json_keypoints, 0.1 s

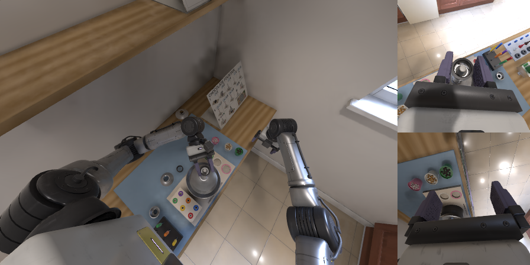R 628 -45 1030, 0 0 -100, 0 -100 0, 94. L 309 93 1150, -48 -75 -45, -84 54 0, 40. Base. Camera 209 41 1663, 36 30 -88, 64 -77 0
{"right": {"points": [627.7, -44.9, 1150.2, 627.7, 12.1, 1030.2, 627.7, -101.9, 1030.2]}, "left": {"points": [367.0, 183.4, 1204.0, 284.1, 109.2, 1150.0, 334.4, 77.1, 1149.9]}, "base": [0.0, 0.0, 0.000]}

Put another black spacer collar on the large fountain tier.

{"right": {"points": [628.1, -44.7, 1150.4, 628.1, 12.2, 1030.4, 628.1, -101.8, 1030.4]}, "left": {"points": [366.9, 183.3, 1180.4, 288.1, 106.7, 1126.1, 330.4, 79.7, 1125.9]}, "base": [-0.2, 0.0, 0.000]}
